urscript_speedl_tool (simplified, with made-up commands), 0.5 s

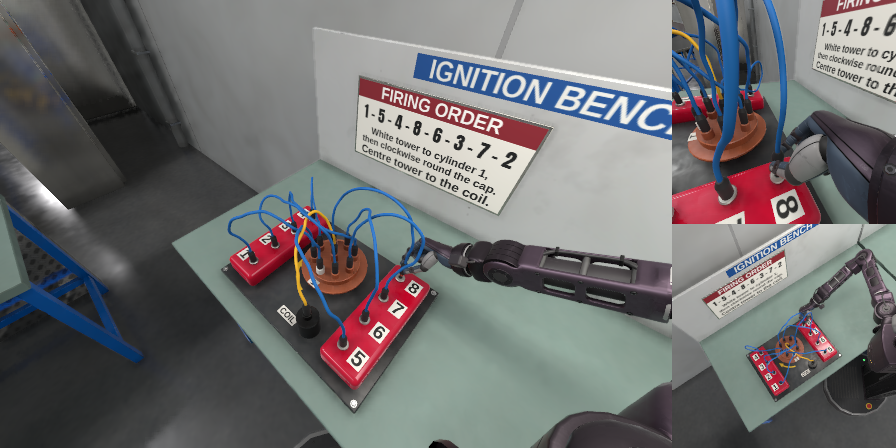R 160 490 345, -62 78 -6, -13 -3 99, 4, tips 13 27 104, 14 50 105, 6 38 53, -8 35 47, -18 35 43. Base. Camera 1425, 0 72 70, 100 0 0

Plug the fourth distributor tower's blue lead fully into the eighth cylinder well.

speedl(in_tool([-0.005, -0.002, 0.009, 0.00, 0.00, 0.00]), a=5)
rq_move(255)
set_thumb([0.000, 0.000, 0.000])
set_index([0.000, 0.000, 0.000])
set_middle([0.000, 0.000, 0.000])
set_ring([0.000, 0.000, 0.000])
set_little([0.000, 0.000, 0.000])
set_base([0.000, 0.000, 0.000])
